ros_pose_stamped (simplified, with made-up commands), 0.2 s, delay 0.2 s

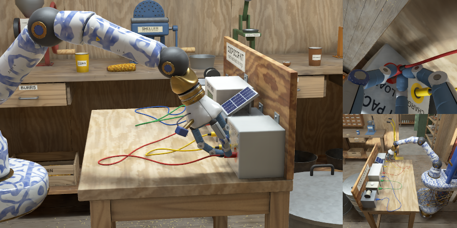R 678 -251 61, 49 -3 -87, -15 98 -12, 6, tips 0 -14 146, 9 8 146, -3 6 144. Base. Camera 359 -1550 474, 14 96 -23, 99 -15 -1
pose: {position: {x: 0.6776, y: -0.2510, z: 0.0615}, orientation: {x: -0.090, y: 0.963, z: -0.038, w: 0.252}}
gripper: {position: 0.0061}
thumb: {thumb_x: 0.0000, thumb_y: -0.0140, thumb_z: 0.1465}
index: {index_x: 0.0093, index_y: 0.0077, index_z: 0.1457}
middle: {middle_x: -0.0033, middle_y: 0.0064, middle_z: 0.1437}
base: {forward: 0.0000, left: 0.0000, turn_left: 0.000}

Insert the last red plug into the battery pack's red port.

pose: {position: {x: 0.6770, y: -0.2517, z: 0.0609}, orientation: {x: -0.090, y: 0.963, z: -0.038, w: 0.252}}
gripper: {position: 0.0110}
thumb: {thumb_x: 0.0000, thumb_y: -0.0157, thumb_z: 0.1457}
index: {index_x: 0.0119, index_y: 0.0098, index_z: 0.1454}
middle: {middle_x: -0.0066, middle_y: 0.0082, middle_z: 0.1443}
base: {forward: -0.0003, left: 0.0000, turn_left: -0.001}
